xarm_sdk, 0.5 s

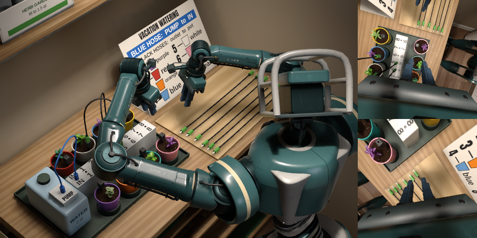R 548 -10 149, 5 24 -97, 98 -17 1, 22. L 472 187 272, 7 -28 -96, -96 -26 1, 22. Base. Camera -649 875 1488, 59 -42 -69, -58 -82 1
right.set_servo_cartesian([547.6, -10.5, 149.3, 179.5, -14.0, 80.2])
right.set_gripper_position(166)
left.set_servo_cartesian([471.8, 187.4, 272.1, 179.6, -16.8, -74.7])
left.set_gripper_position(166)
base.move(0.0, 0.0, 0.0)

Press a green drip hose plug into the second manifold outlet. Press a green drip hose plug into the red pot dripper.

right.set_servo_cartesian([547.4, -10.4, 149.0, 179.5, -14.0, 80.2])
left.set_servo_cartesian([471.7, 187.2, 272.0, 179.7, -16.8, -74.7])
base.move(18.4, -66.5, -4.3)
